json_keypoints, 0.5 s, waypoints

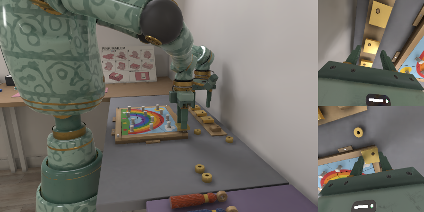R 420 -161 55, -1 -1 -100, 0 -100 1, 44. L 555 38 54, -1 -1 -100, -100 -2 1, 58. Base. Camera 221 -924 357, 15 95 -29, 99 -16 -1
{"right": {"points": [421.0, -160.0, 175.2, 419.7, -129.2, 55.0, 419.6, -192.7, 55.4]}, "left": {"points": [556.5, 39.2, 174.4, 516.1, 37.1, 54.9, 593.8, 38.6, 53.9]}, "base": [0.0, 0.0, 0.000]}

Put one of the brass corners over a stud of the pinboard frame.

{"right": {"points": [420.7, -160.1, 172.4, 419.6, -134.3, 52.2, 419.6, -187.9, 52.6]}, "left": {"points": [556.0, 37.7, 170.2, 516.7, 35.9, 50.4, 594.3, 36.8, 50.1]}, "base": [0.3, 0.0, 0.000]}
